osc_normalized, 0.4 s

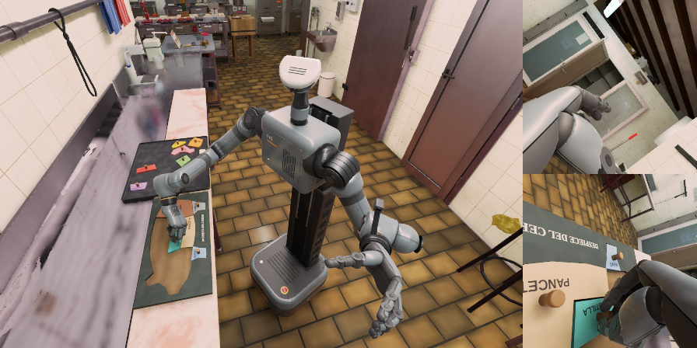R 581 -113 38, 45 8 -89, -19 98 -1, 7, tips 17 35 123, 25 58 124, 6 58 124, -14 43 56. L 396 504 436, 97 -18 17, -16 -98 -12, 96, tips 17 13 122, 29 -106 123, 6 -107 125, -18 -107 121. Base. Camera 638 558 874, -45 -60 -66, -80 60 -1

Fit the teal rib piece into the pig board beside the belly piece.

[-0.029, -0.009, -0.004, 0.000, 0.000, 0.000, 1.00, -0.009, -0.005, 0.001, 0.000, 0.000, 0.000, 0.000, 0.000, 0.000, 0.000, 0.000, 0.000, 0.000, 0.000, 0.000, 0.000, 0.000, 0.000, -1.00, 0.000, 0.000, 0.000, 0.000, 0.000, 0.000, 0.000, 0.000, 0.000, 0.000, 0.000, 0.000, 0.000, 0.000, 0.000]
